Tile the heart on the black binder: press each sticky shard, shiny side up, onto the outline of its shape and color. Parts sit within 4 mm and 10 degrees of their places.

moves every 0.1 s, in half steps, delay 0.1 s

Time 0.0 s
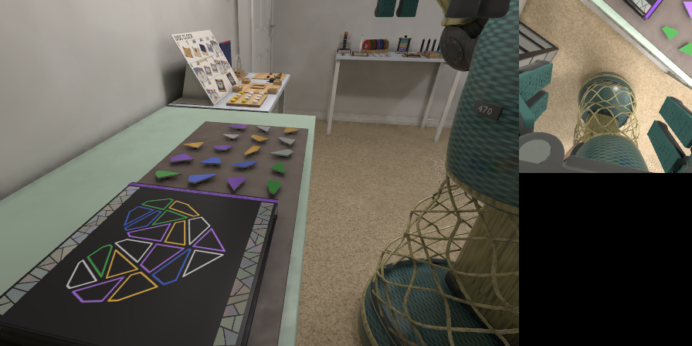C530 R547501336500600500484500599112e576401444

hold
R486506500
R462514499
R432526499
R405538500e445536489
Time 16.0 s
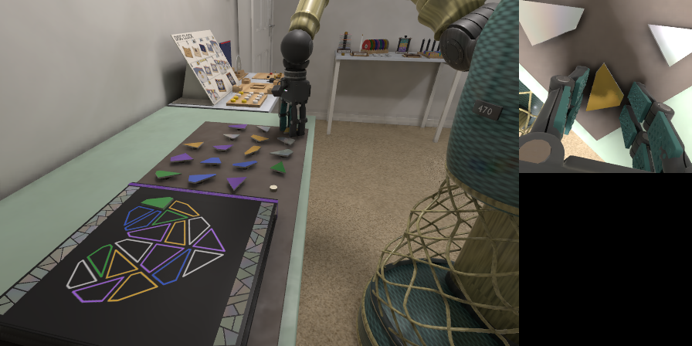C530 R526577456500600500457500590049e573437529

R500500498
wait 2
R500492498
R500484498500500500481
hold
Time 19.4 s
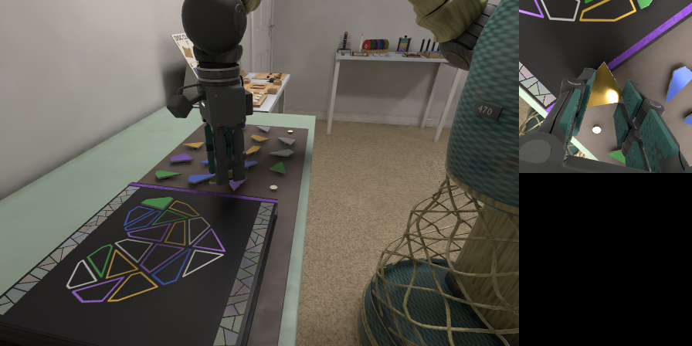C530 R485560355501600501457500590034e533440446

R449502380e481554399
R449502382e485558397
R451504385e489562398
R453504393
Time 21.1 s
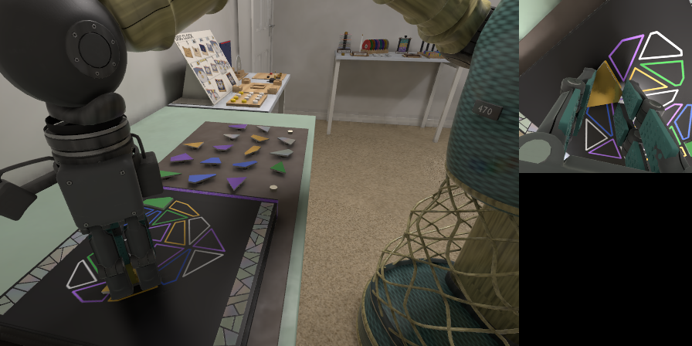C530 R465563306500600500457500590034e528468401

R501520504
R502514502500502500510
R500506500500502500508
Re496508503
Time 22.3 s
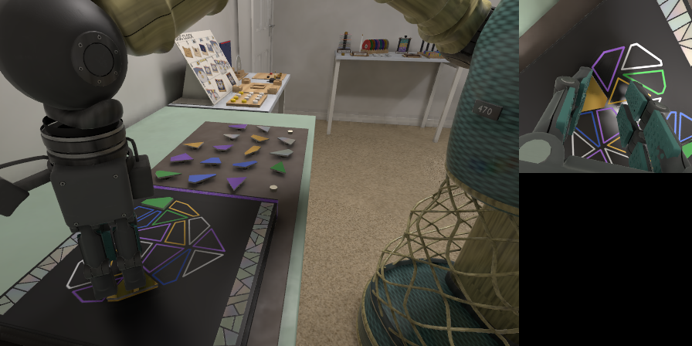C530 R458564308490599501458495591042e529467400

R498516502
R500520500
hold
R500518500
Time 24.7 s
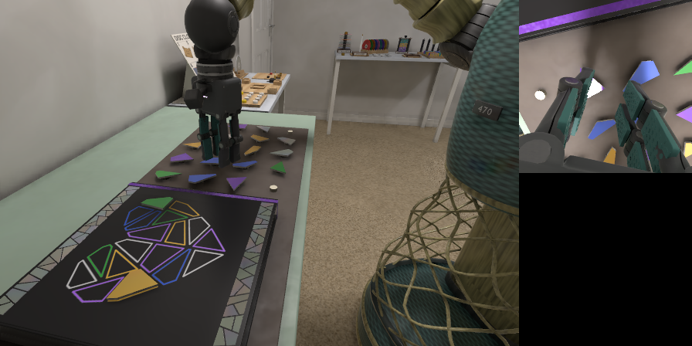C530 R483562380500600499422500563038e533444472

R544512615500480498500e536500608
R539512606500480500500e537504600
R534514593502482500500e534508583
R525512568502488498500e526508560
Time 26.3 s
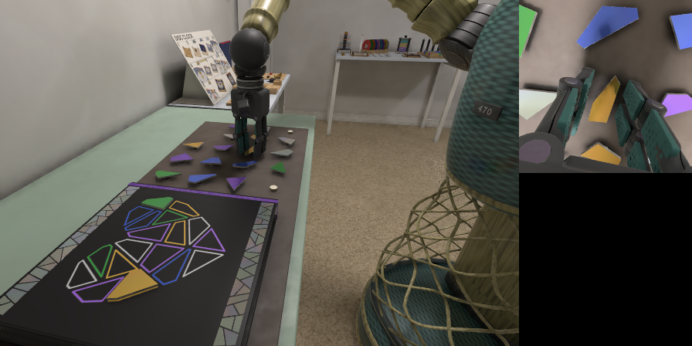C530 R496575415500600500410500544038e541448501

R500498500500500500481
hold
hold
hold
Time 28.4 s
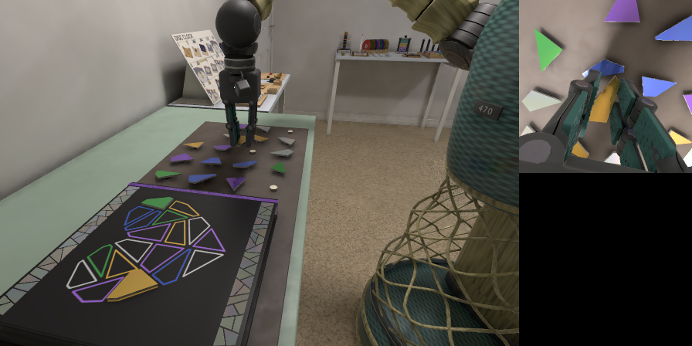C530 R490562398501600501400500509023e537448492

R461490380498426502500e453536415
R461494380498426502500e455540409
R459498382498426502500e460544408
R461500384498428502500e464546407
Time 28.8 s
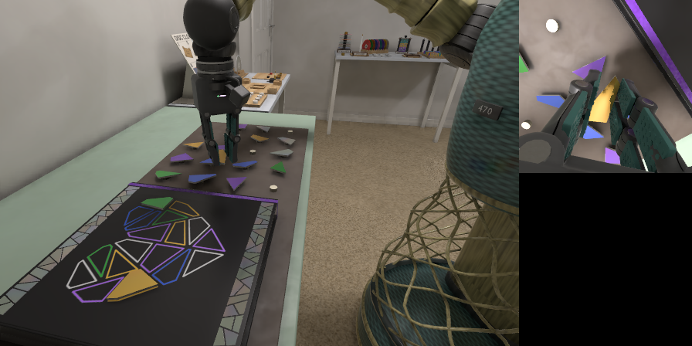C530 R482560372501600501411501455023e526456473

R464504392498434502500e469546411
R468506403500440502500e474544418
R477510428500456502500
R486510456498472502500
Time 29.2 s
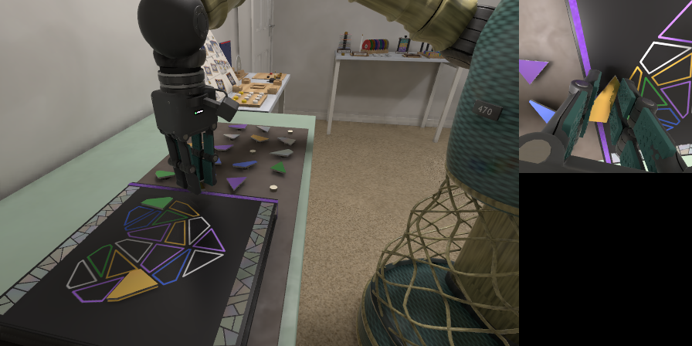C530 R474560349501600501444501417023e519466453

R492510481498486502500
R497508496
R498508500
hold
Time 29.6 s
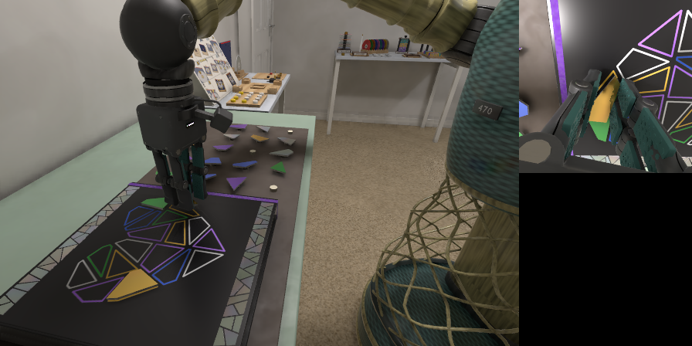C530 R472563343500600500455500411023e518469448

R500502500
hold
hold
hold
R502510502
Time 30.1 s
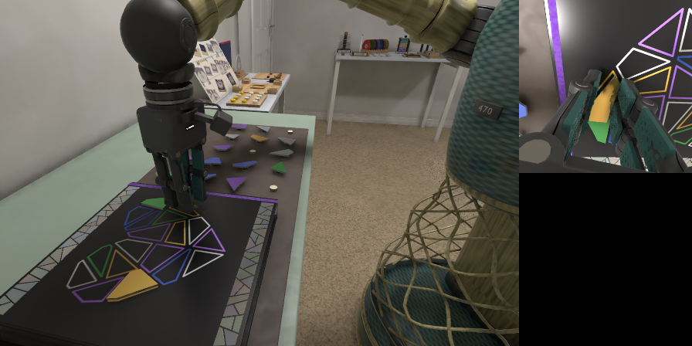C530 R472563343500600500455500411023e518470448

R504520503
R502520500
R502514498500500500510
R502506500500500500508
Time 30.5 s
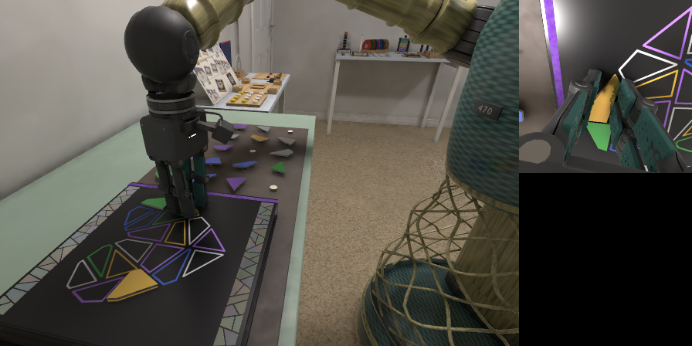C530 R472567343500600500455500411023e518471447

hold
R500500500
R500498498
R500488498
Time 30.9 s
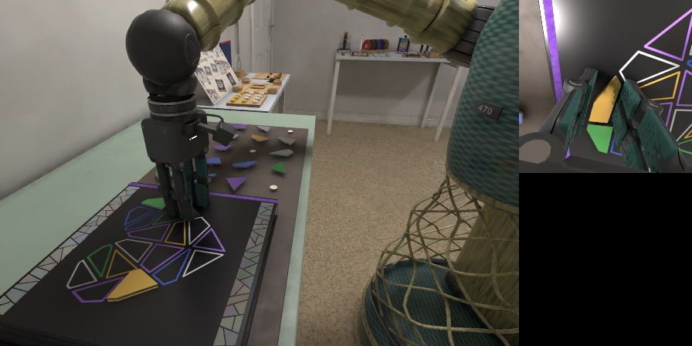C530 R472567343500600500455500411031e517471447

R501480496498500498500
R499482478487500492500e492522511
R499494462478500485500
R498506471483500488500
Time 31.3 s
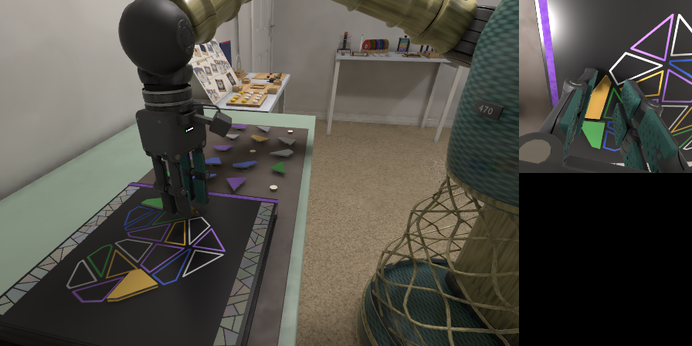C530 R472564339504600494455496411031e517472448

R500510488
R503514496
R502520500
R502522500
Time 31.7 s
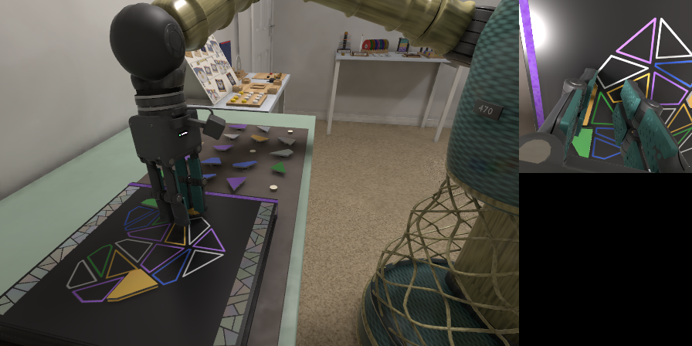C530 R472565337507599489455493411031e516477449

hold
hold
R498494498
R500470502496502499516
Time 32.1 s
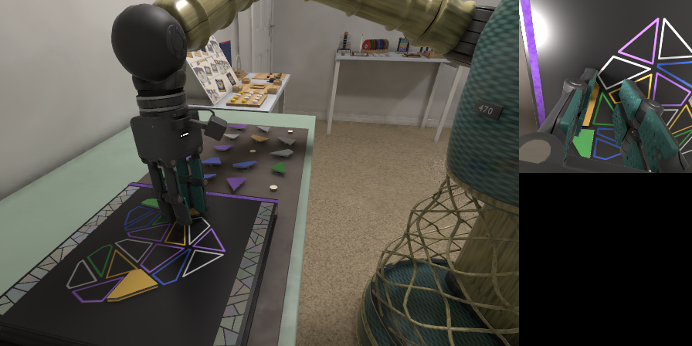C530 R472566337507599490455495411031e516476448

R505466523502520502500e511468526
R515474552511544506500e518450531
R522490581517568506500e527432540
R527494602518586504500e534424551
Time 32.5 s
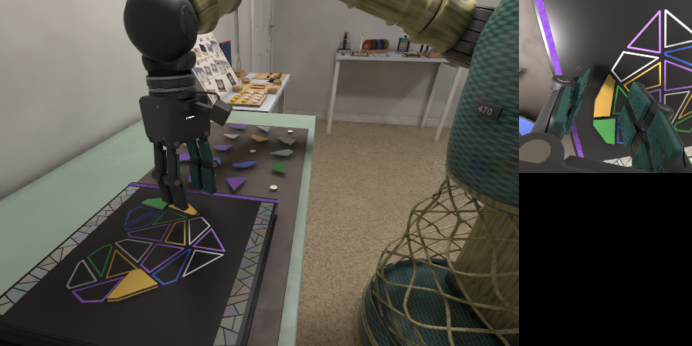C530 R474560345502600494436497423048e518469452

R531494615512594502500e538428565
R531496619504598499500e540436578
R531500619500600498500e544442580
R531500617500600498500e546444577
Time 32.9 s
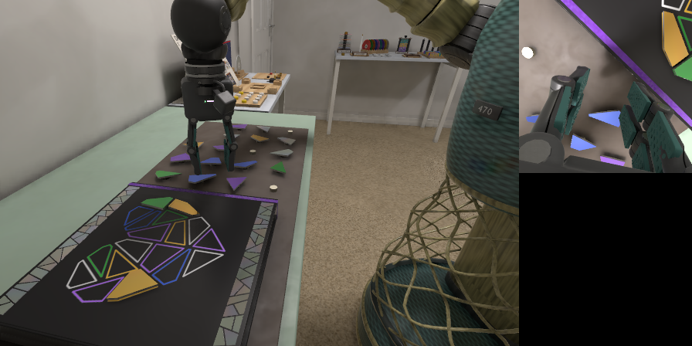C530 R480560369499600499401499484048e526454466

R533500617502600498500e551446573
R533500619502600498500e554446568
R533504619500600498500e556450562
R531504619500600498500e559450558
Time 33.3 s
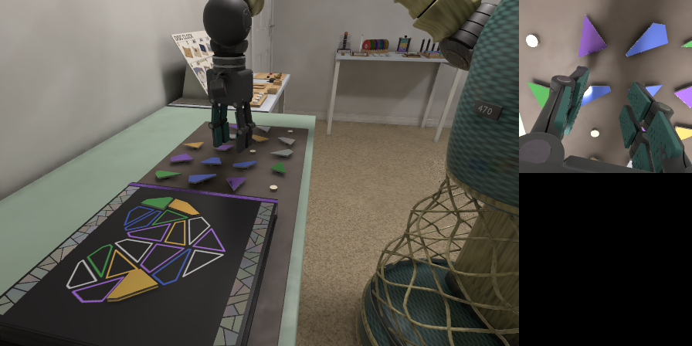C530 R487560395499600499417500555048e537442483

R531506619502600498500e562452550
R531506619502600498500e563452545
R531506617502600498500e564454539
R533508617502602498500e562454532
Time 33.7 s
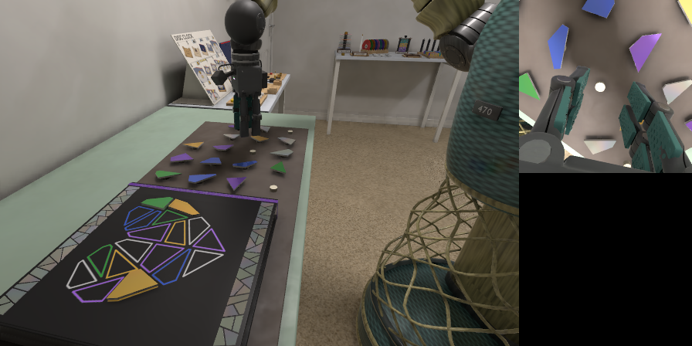C530 R494562421500600499477501597048e551432495

R533510619502600498500e561456524
R531510617502598498500e558456516
R528510609502592500500e549462508
R524512598502584500500
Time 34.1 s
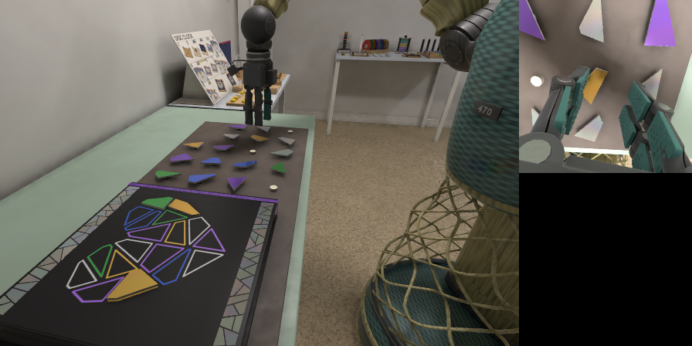C530 R500564443500600499541501591048e564423502

R519510573502562500500
R512508548502540498500
R505504521502520498500
R501502506
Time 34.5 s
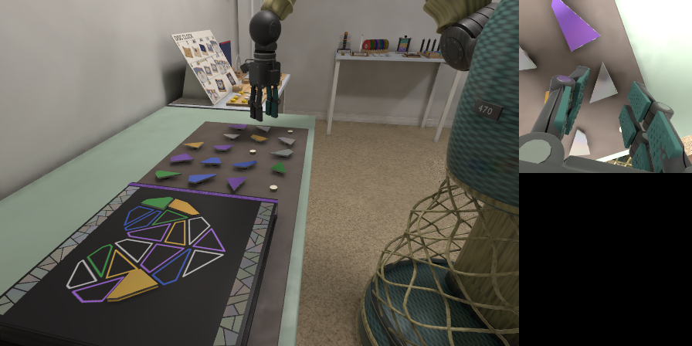C530 R505566460500600499580500560048e571418502

R500500500
hold
hold
hold
R500524502e484512500
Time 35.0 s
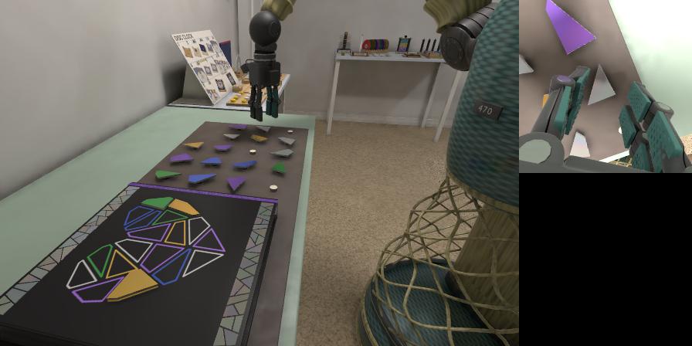C530 R505567460500600500581500559048e571417501

R497546504500502500500e469522494
R497544504
R500526500
R502510498
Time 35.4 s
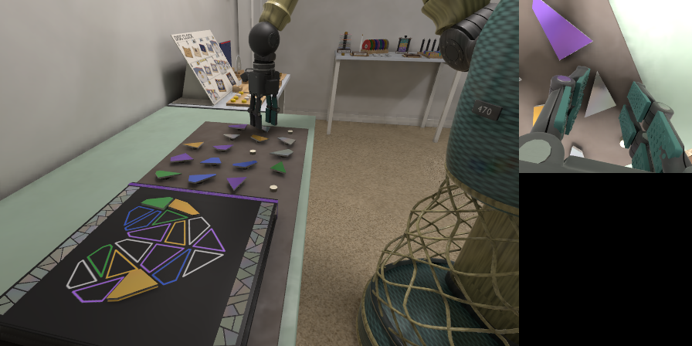C530 R504573461501600500581500558048e566420500

hold
hold
R500498500500500500482
hold
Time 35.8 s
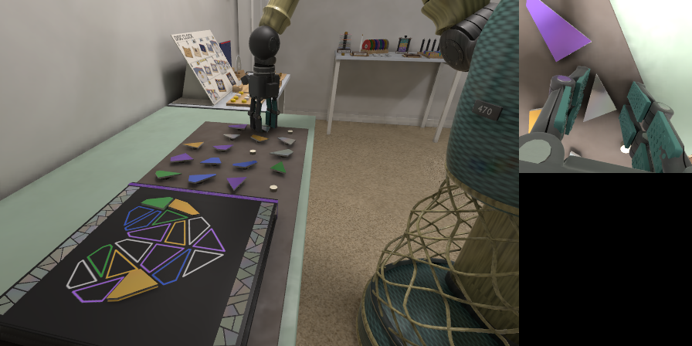C530 R504575461500600500581500558048e564421499

hold
hold
R500494498
R500468498
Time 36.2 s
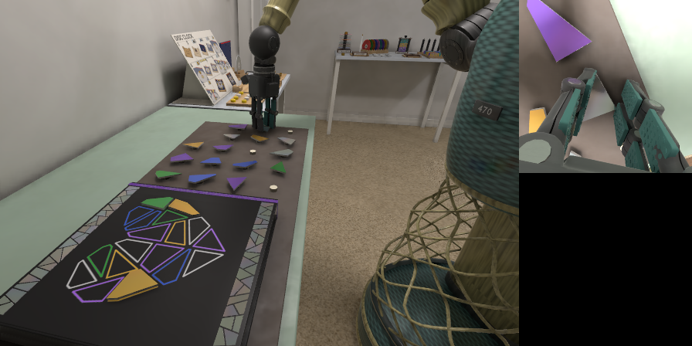C530 R504575461500600500581500558033e565421499

R500442500e542478520
R502454500e532486518
hold
R498502500
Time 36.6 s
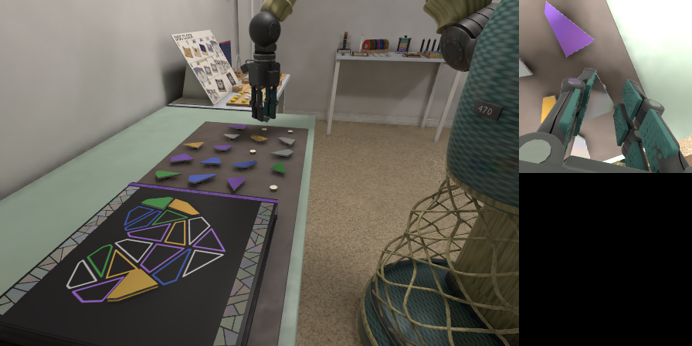C530 R505566461500600500581500558033e571418502

hold
R501496494500498502500
R496484471500490502500
R491474444500482500500
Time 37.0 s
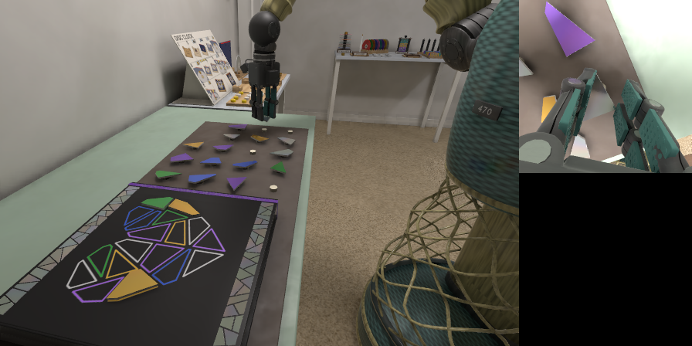C530 R504566460500600500581500559033e571417501

R486480409500472498500e474502466
R481492385500464500500e454512454
R478498374500460500500e447516445
R478496372498460500500e447518443
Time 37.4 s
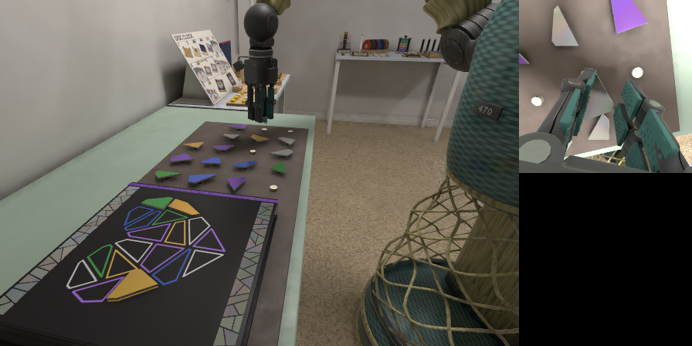C530 R502563446500600500570500571033e565417494

R479494370498460500500e449520443
R479492370498458502500e451522441
R478494372498458500500e453524439
R478492372498460500500e454528437
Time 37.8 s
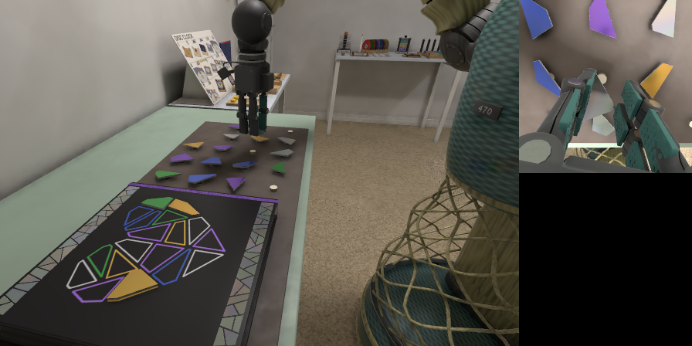C530 R497561415500600501542499591033e554421480

R479494370498460500500e454530436
R478496372498458502500e454532432
R478498372498458502500e455534428
R478498372498460500500e459538426
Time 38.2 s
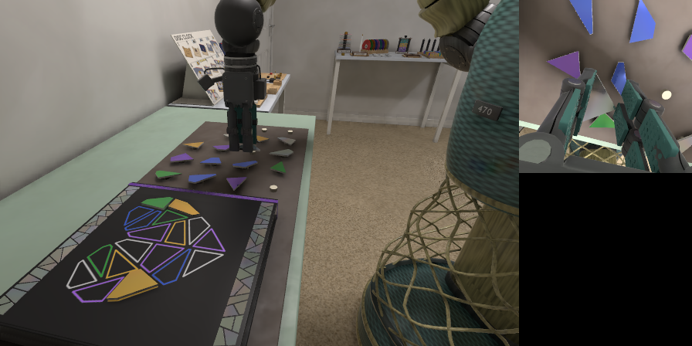C530 R492560388500600501512499599033e544427465

R478498372498460500500e459544424
R478500372498460502500e464546423
R478500372498458502500e466548419
R480502374500458502500e469550415
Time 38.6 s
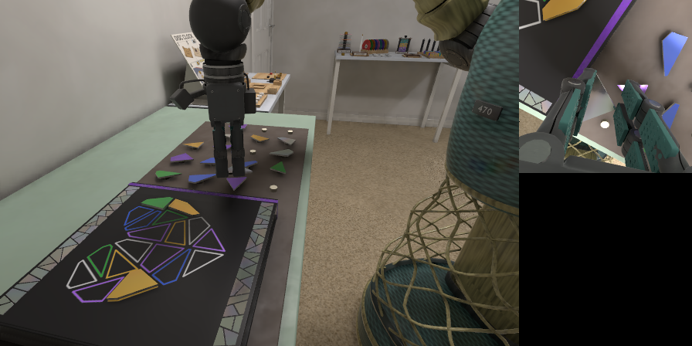C530 R487560360501600500482500598033e536437448

R478502374500460502500e473554414
R478504376498462502500e477556412
R481506385498464500500e481558415
R483506399498466502500e488550424
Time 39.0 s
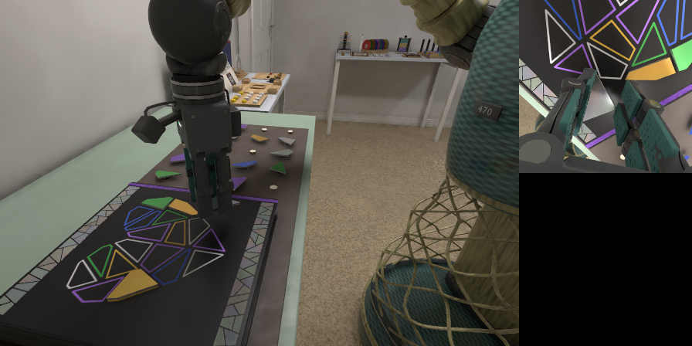C530 R483560333500600501453500588033e530448429

R488508424498474502500e493540443
R490508452500484502500e495530463
R495508479e496518481
R497510496e499506496
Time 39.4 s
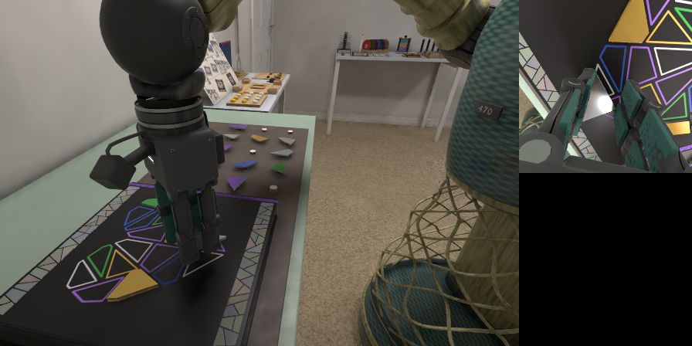C530 R480562315500600500437500578033e528458415

R500508500
hold
hold
hold
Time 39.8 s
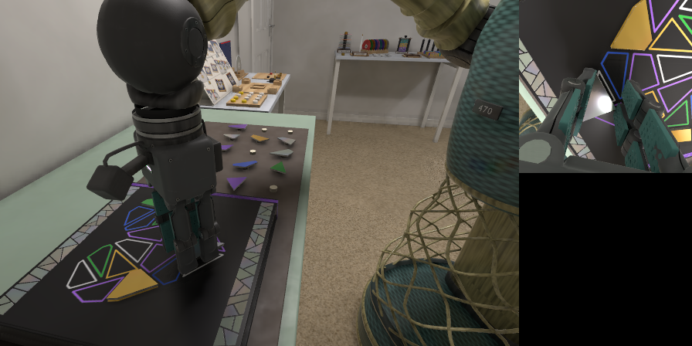C530 R480563315500600500437500577033e527459415

R500510502
R498520502
R498522500
R500514500500500500510
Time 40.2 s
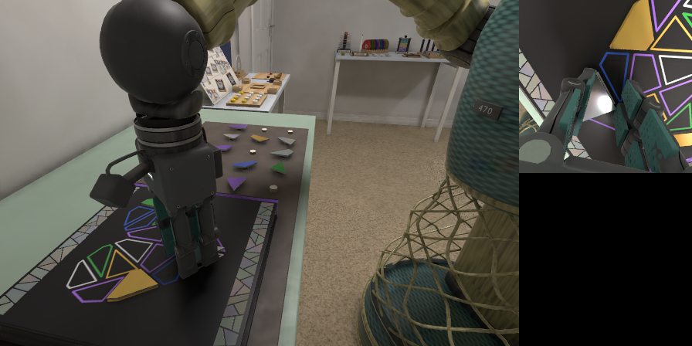C530 R479566315500600500437500577033e527460414

R502506500500500500508
hold
hold
R500498500
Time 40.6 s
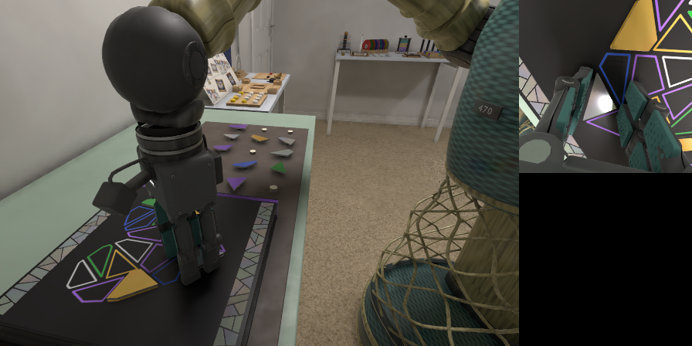C530 R479567315500600500437500577041e527461414

R500488500
R496480501498500502500
R479482507496500516500
R466492512496500528500
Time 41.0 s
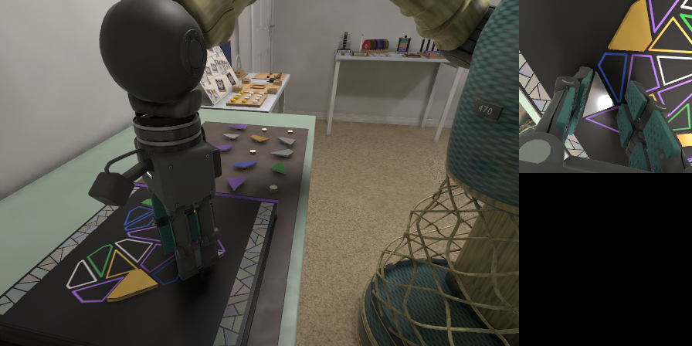C530 R478565315498600499437499578041e527459414

R477500509497500522500
R492508503
R498518502e494512501
R500522500
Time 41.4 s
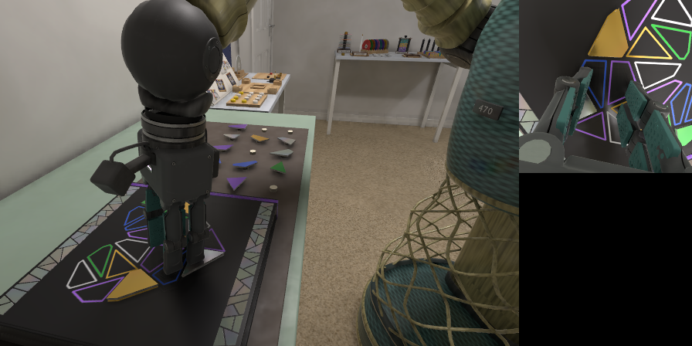C530 R474566317486599498437493578042e530454415

R500520500
hold
hold
hold
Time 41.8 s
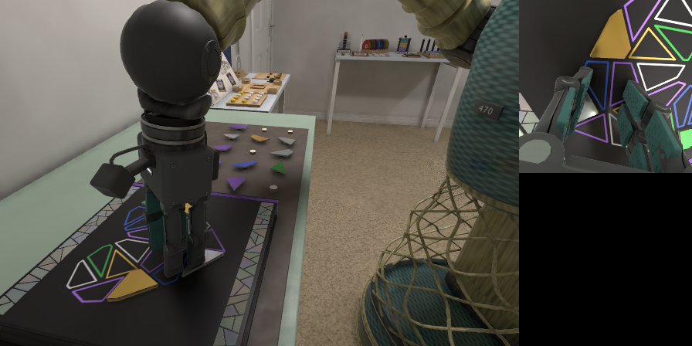C530 R475566316487599497437495578042e529456415

R497492504
R497468508502500502506
R496464528503502494500
R493476558504506486500e488498547
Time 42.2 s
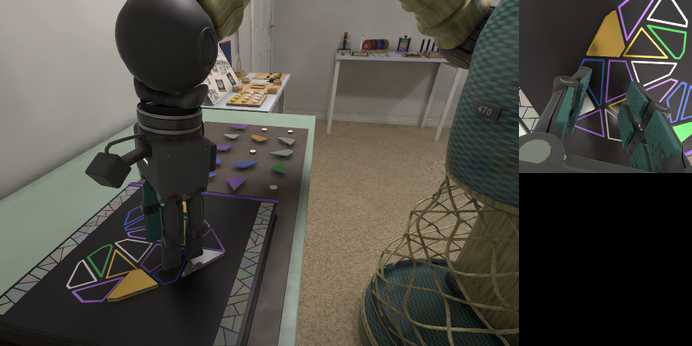C530 R474563317487599497437494578044e529454416

R484492593502510482500e480504576
R479498618502514482500e482500594
R479496630502514488500e491490602
R479496630501514496500e501480601
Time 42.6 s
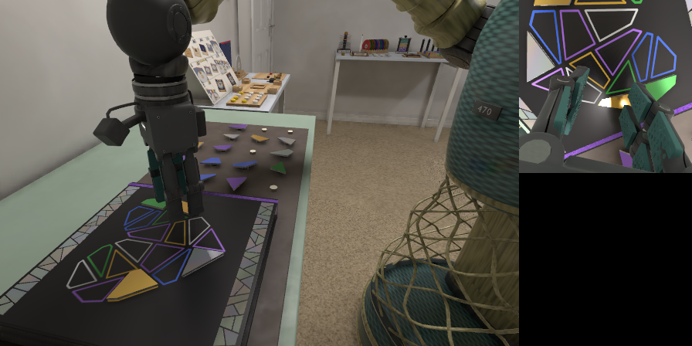C530 R470560339499600500444500583048e526453431

R479500630500516500500e505482600
R477502630502516500500e508486596
R477506630502514498500e510490592
R477508628500514498500e512492590
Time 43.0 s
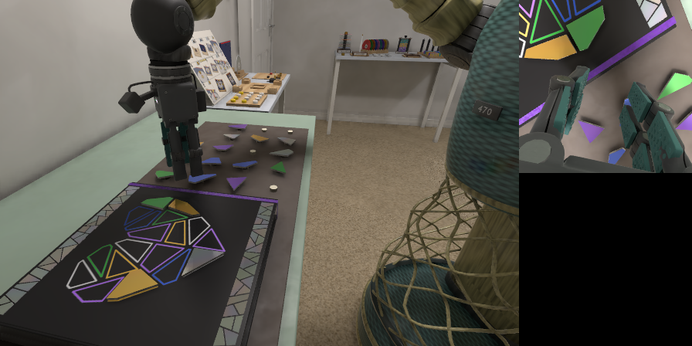C530 R466560364499600499452500588048e527450453

R477508628500516500500e515494589
R479508628502516500500e517498587
R479510628502514500500e517504585
R477512628502514500500e520506581
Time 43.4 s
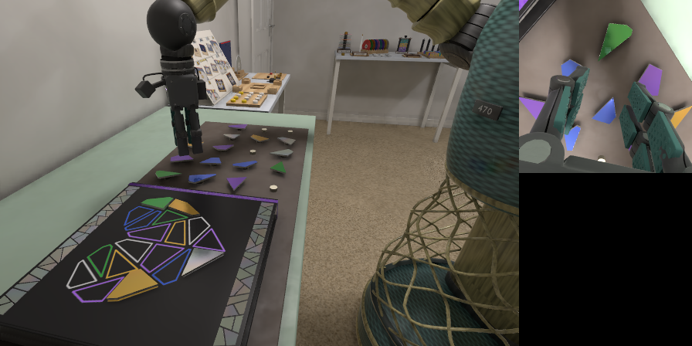C530 R461562395500600499464500593048e530448473

R478514620502514500500e519506571
R482516605500512498500e516508561
R488514573500508498500e510510544
R492510545502506500500e507506525
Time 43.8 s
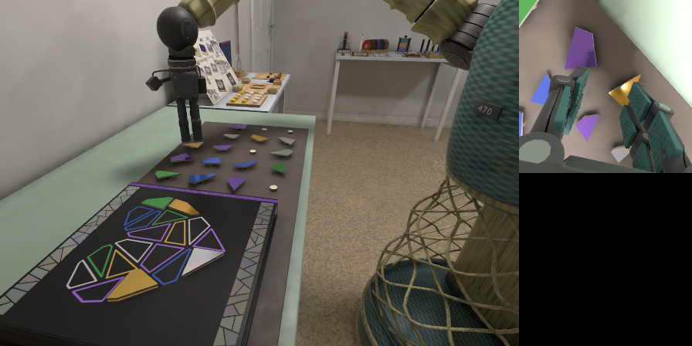C530 R456565420500600499473501596048e535450489

R495506522
R499500506
hold
hold
hold
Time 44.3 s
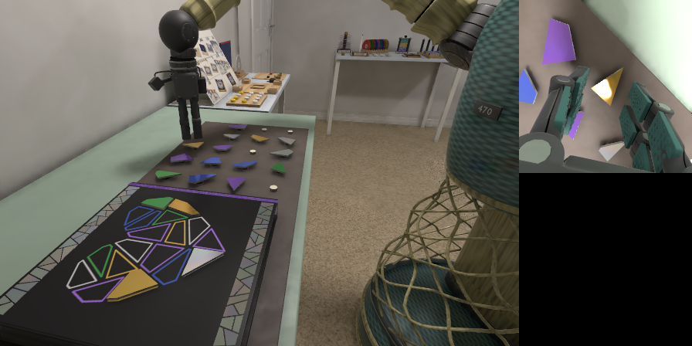C530 R456566424500600500474500597048e535451493

hold
hold
R500498498
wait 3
R498524498500498500500
R497546496
R496546497
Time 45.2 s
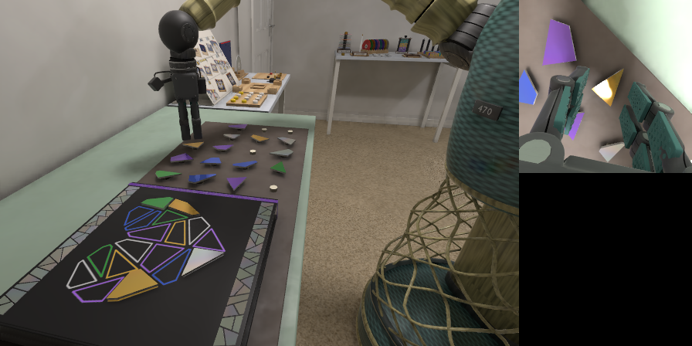C530 R456568424500600500474500597048e535452492

R498526500
R502508500
R502502498
hold
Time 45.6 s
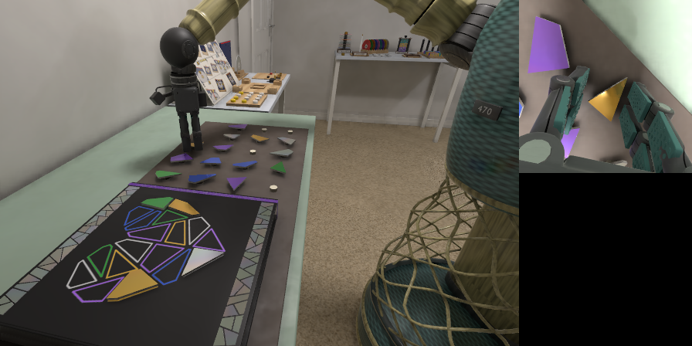C530 R455575424500600500474500596049e532455491

R500500498500500500481
hold
hold
hold
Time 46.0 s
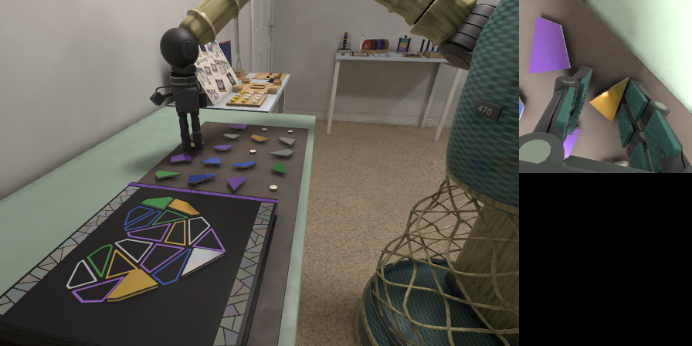C530 R455575424500600500474500596034e532455491

R500494498e501504508
R500466500
R500442502
R502452500
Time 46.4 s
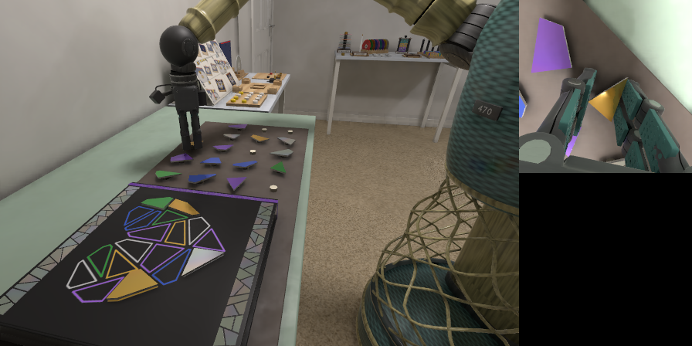C530 R455572423500600500474500596033e533454492

hold
hold
hold
hold
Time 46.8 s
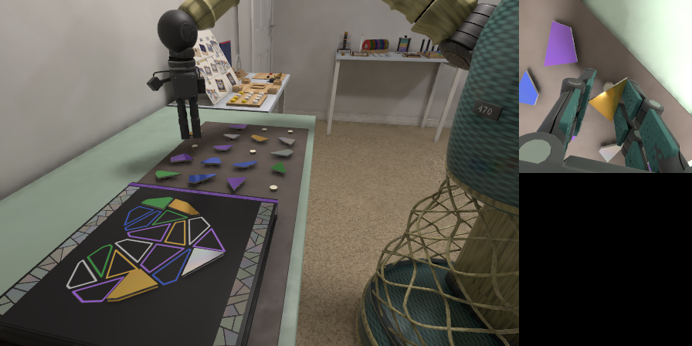C530 R455567423500600500474500596033e535451492

hold
R499486474500504500500
R499474445500512500500e493486463
R499478413502520500500e486486436
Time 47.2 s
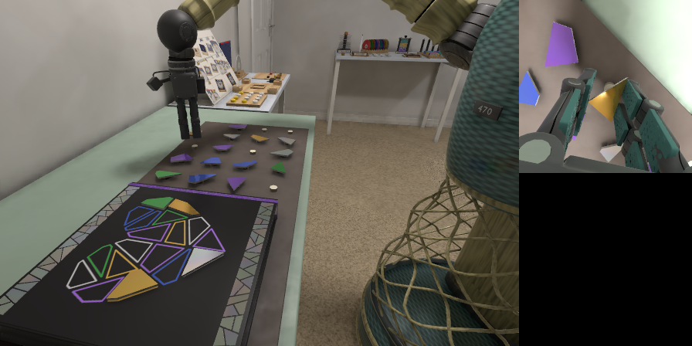C530 R455566422500600499475501597033e535451491

R500490391500526500500e479490415
R499496381500528500500e478492402
R499492381500528500500e482494403
R501490381500528502500e486496403
